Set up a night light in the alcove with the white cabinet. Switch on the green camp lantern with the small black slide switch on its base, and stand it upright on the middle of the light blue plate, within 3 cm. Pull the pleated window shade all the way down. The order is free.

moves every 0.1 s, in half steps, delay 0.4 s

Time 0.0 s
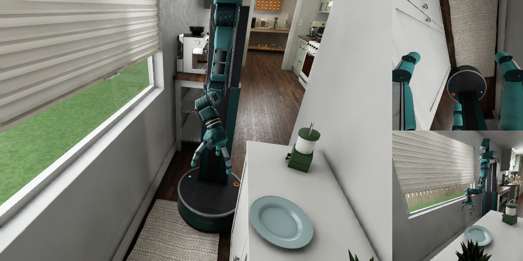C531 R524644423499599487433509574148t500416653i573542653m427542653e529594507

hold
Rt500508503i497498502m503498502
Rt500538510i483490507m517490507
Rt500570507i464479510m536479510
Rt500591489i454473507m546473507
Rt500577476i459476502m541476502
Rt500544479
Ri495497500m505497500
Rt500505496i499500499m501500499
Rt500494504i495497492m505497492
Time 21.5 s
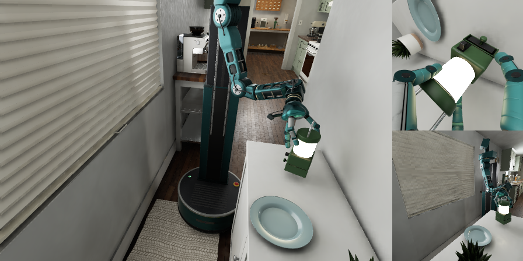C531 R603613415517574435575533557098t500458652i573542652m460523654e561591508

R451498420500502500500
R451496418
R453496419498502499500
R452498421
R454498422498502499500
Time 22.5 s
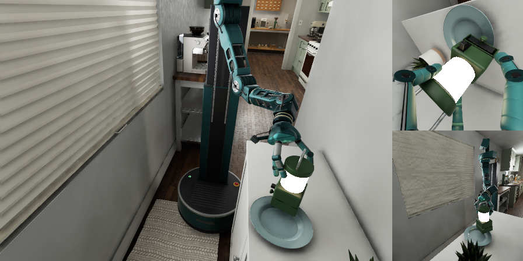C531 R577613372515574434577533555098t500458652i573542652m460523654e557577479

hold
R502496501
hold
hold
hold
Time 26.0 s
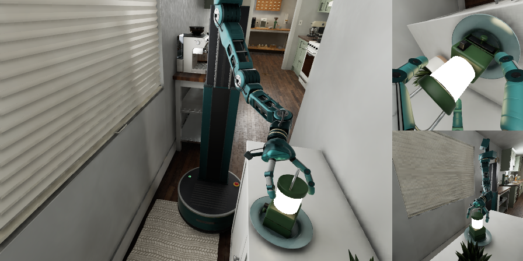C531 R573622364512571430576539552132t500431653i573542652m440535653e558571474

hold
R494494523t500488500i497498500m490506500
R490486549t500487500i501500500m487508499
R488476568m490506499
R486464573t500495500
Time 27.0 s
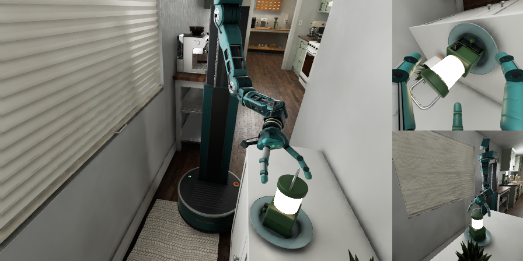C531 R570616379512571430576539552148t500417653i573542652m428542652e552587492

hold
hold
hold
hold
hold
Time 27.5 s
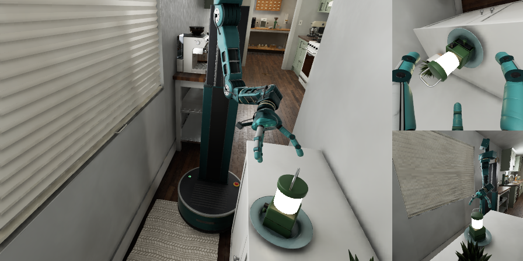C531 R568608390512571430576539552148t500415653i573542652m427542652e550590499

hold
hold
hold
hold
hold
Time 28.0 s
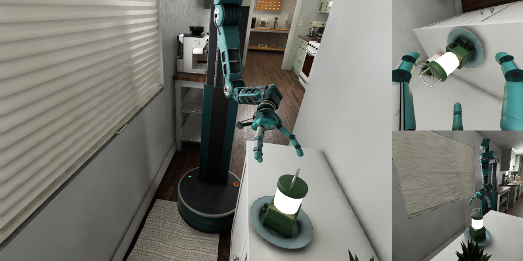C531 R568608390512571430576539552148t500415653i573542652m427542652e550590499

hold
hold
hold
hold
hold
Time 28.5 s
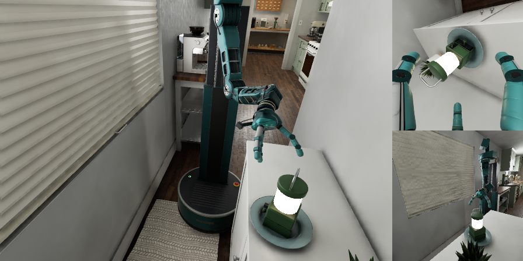C531 R568608390512571430576539552148t500415653i573542652m427542652e550590499

hold
hold
hold
hold
hold
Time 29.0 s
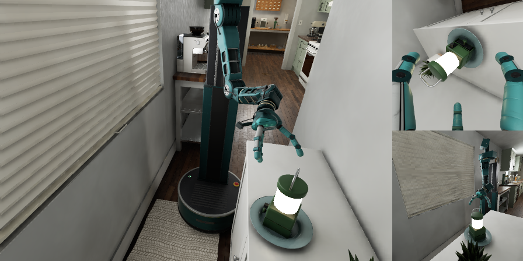C531 R568608390512571430576539552148t500415653i573542652m427542652e550590499

done
